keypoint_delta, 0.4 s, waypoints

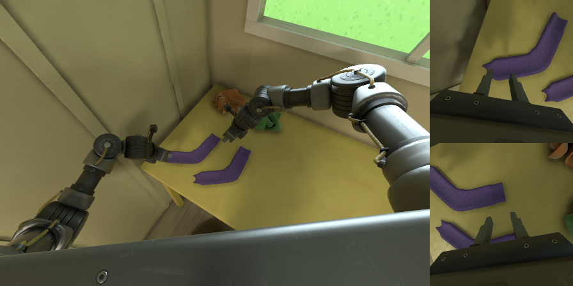R 57 681 472, -30 93 22, 60 0 80, 39. L -217 701 394, 18 90 40, 91 0 -41, 36. Base. Head -6 57. Camera 1570, 0 84 54, 100 0 0

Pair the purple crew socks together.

R441530523509503504506502495 L511520522494507487494507487 B500500500 E501500
